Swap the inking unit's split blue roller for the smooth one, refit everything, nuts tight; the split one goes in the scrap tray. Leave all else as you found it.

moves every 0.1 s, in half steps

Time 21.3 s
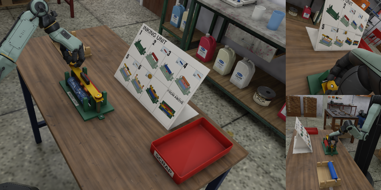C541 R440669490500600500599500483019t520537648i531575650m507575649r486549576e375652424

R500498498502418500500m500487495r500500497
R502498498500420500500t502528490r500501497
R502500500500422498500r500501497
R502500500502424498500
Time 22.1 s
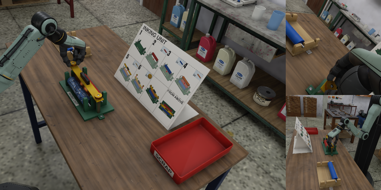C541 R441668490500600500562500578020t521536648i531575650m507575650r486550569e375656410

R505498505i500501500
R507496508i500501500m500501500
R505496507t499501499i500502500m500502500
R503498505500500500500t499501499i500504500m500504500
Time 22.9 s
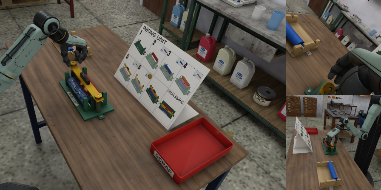C541 R442668491500600500562500579034t520528648i531581650m507581650r486549576e376655411

R534500505t498504500r500500503
R539500510t498507499i499500500
R534504515t499510499
R519504524t502511499r500500501
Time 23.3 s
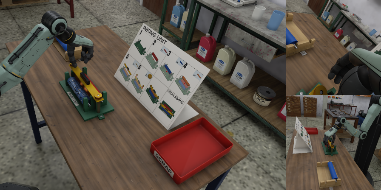C541 R449668493500600500562500579035t516527649i531581650m508582650r486549579e381654414

R503504527t504509499
R489502524
R477502520t504501500
R468500514t505498501
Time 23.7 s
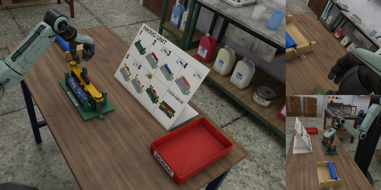C541 R448668498500600500562500579024t517539647i530581650m508582650r486549580e381653417

R462500506t505494501
R462502496t505491502
R468500485t503488503
R479500475t501485503
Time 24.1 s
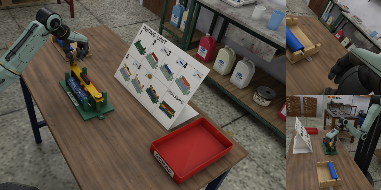C541 R441668498500600500562500579026t524537648i530581650m508582650r486549580e378654415

R496498473t498488502
R512500474t497492501
R521500480
R530500486t496499500
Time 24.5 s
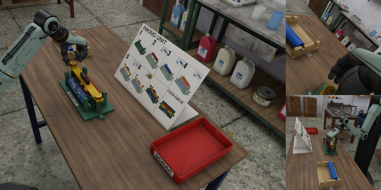C541 R442668493500600501562500579039t522523650i530581650m508582650r486549580e377655412

R534500495t496503499
R534500505t496507499
R530502512t497510499
R518502522t500512499
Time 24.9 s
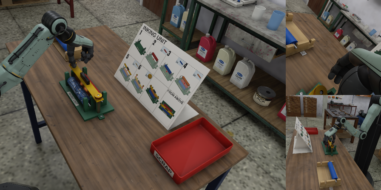C541 R449668493500600500562500579039t517523649i530581650m508582650r486549580e381654414

R504504527t502510499
R488502526t503508499
R477500522t503503499
R466498515t506500500
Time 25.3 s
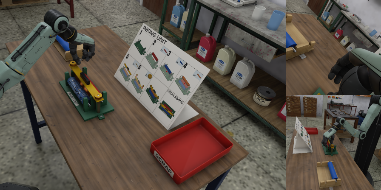C541 R448668497500600500562500579026t513536647i530581650m508582650r486549580e381653417

R460498508t508496501
R460496496t508491502
R466500485t506488503
R479500475t502484503
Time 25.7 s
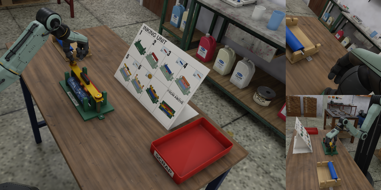C541 R441668498500600500562500579026t524536647i530581650m508582650r486549580e378654415

R496498473t499488502
R511498476t498493501
R520498482t497497501
R529500488t496502500
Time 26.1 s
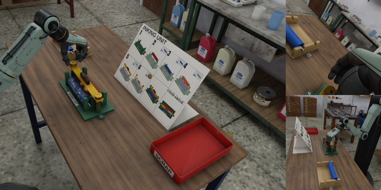C541 R442667493500600501562499579039t523523650i530581650m508582650r486549580e377655412

R534502495t496506499
R534502503t495509499
R530502514t497512498
R517502524t499513498
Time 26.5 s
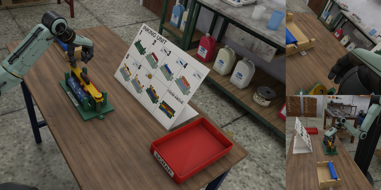C541 R449668492500600500562500579037t516525649i530581650m508582650r486549580e381654414

R504502527t502510498
R488500526t503506499
R477500522t503502500
R468502514t504498501
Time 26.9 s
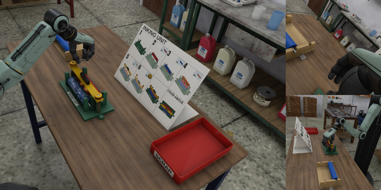C541 R448668498500600500562500579024t516538647i530581650m508582650r486549580e382653417

R462502506t505495502
R462500496t505491503
R466500485t504487503
R479500475t502484503
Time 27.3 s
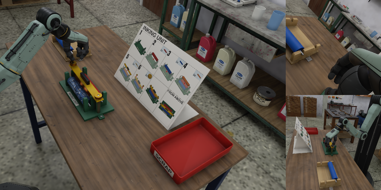C541 R441667498500600500562500579024t523539648i530581650m508582650r486549580e378654415

R494498470t498486502
R510498473t497491501
R517500479t497495500
R513502488t497499500
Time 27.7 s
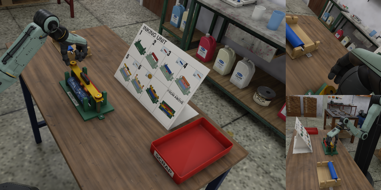C541 R442667492500600501562499579039t522523650i530581650m508582650r486549580e377655412

R505500497t497502500
Rt497504500
Rt498506499
Rt498507499
Rt499508499
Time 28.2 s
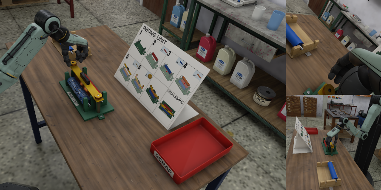C541 R442667492500600500562500579038t519524649i530581650m508582650r486549580e377655412

R510500500t499508499
R525500499t500509498
R534500503t499510498
R536502512t500513498
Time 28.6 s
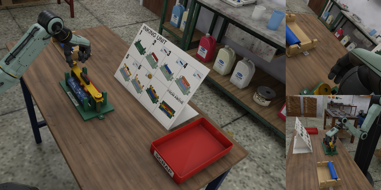C541 R446667491500600500562500579038t517524649i530581650m508582650r486549580e379654413

R526504520t502513498
R511502527t504511498
R495502525t504505499
R483500523t504501500
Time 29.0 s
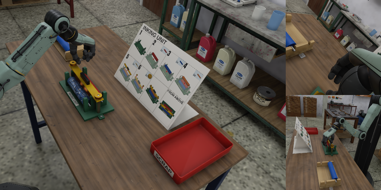C541 R449668496500600500562500579024t518538647i530581650m508582650r486549580e382653416

R474500515t503498501
R467500510t503495502
R465502501t503492502
R467500491t503489503
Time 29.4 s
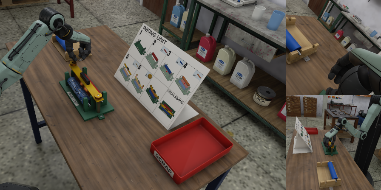C541 R443668499500600500562499579021t521542646i530581650m508582650r486549580e379654416

R475500481t501486503
R489498473t498486503
R504498472t497489501
R516498475t495494500
